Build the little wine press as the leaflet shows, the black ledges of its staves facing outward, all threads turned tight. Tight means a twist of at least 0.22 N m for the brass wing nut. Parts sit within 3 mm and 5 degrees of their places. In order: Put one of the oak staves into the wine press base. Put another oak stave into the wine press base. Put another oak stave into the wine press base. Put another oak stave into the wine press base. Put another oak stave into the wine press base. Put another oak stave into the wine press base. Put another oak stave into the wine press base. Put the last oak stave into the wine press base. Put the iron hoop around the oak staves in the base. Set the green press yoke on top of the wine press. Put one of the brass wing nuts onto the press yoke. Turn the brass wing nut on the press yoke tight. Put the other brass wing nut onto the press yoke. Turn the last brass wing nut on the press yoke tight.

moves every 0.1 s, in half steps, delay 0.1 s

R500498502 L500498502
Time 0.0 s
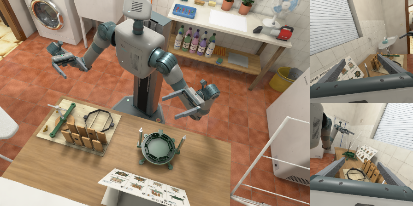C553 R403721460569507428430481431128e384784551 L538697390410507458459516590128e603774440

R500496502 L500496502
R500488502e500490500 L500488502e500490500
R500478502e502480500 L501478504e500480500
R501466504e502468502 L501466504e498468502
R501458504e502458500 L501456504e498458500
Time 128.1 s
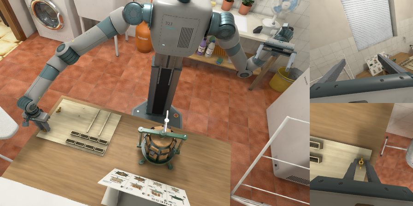C553 R357785397500600500402500518034e398685464 L649637417446507416418516555128e678714495

R500500503
hold
R501498502500500500466
hold
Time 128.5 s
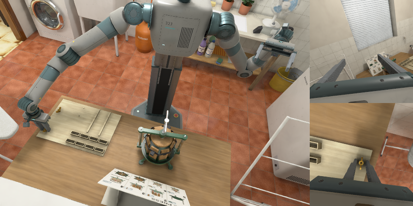C553 R357786397500600500402500518034e399686463 L649637417446507416418516555128e678714495

hold
hold
R501486502
R503462500e489490518
R512432499500498500500
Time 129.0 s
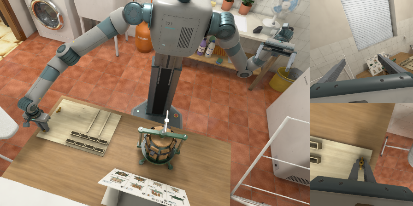C553 R357786397500600500402500518017e399686463 L649637417446507416418516555128e678714495

R530404498499494498500
R554392495499492498500
R576390492499490498500
R592396490502490499500
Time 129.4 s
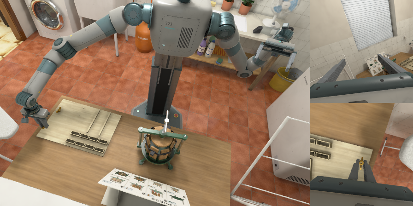C553 R360774396499600500401499516017e393679471 L649637417446507416418516555128e679714495

R599402487502490499500
R604410486500492497500
R608414485500492497500
R611418486500490497500
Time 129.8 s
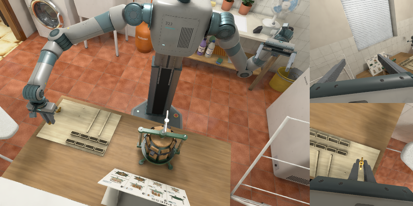C553 R378754393499600500400499509017e388671477 L649637417446507416418516555128e679714495

R614420486502490499500
R615422485500490497500
R617424484500490497500
R617428484499490498500
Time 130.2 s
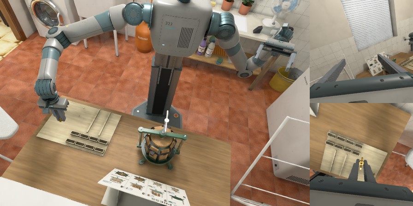C553 R397740391499600500400499503017e388669475 L649637417446507416418516555128e679714495

R619430482500490500500
R619432482500492500500
R619434482502492499500e522506432
R620436484502490499500e519484424
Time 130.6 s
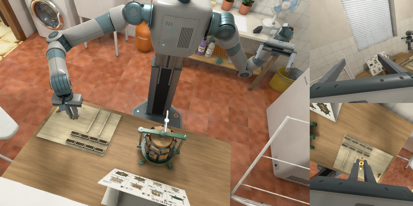C553 R416729388499600500400499498017e390671467 L649637417446507416418516555128e679714495

R620436484500490497500e518464417
R623438484500490497500e518456417
R623440484500490497500e525450409
R623444484499490498500e531448408
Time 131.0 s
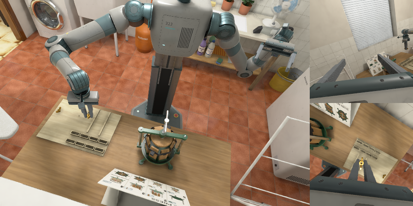C553 R440717384499600500400499491017e394666453 L649637417446507416418516555128e679714495

R621444483500490500500e538440403
R624446483500490500500e543440404
R624448483500492497500e554438401
R627450484500492497500e562444402
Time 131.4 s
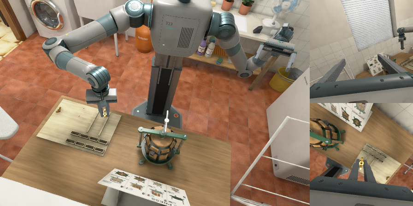C553 R462707380499600500401499485017e400656435 L649637417446507416418516555128e678714495

R625452485500490497500e569442405
R627452484500490500500e577446406
R627456484500490500500e590456409
R629458482500490500500e592448415
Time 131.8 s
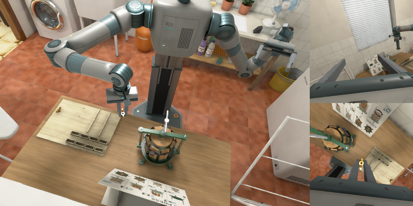C553 R485698377500600500402500480017e412646418 L649637417446507416418516555128e679714495

R629462482499490498500e596448422
R627466484499490498500
R629468482499490498500
R630472481499490498500
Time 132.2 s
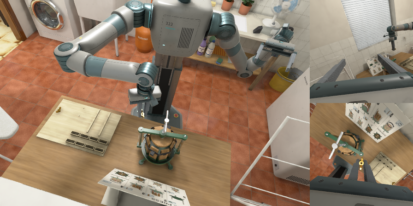C553 R508692373499600500404499474017e430637403 L649637417446507416418516555128e679714495

R630478481499492498500
R631486483499492498500
R630494484499490498500
R629508482499490498500
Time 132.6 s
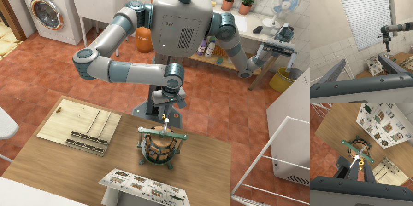C553 R532688369499600500405499468017e452634393 L650637417446507416418516555128e679714495

R626524482499490498500
R601528485499492498500
R558518495
hold
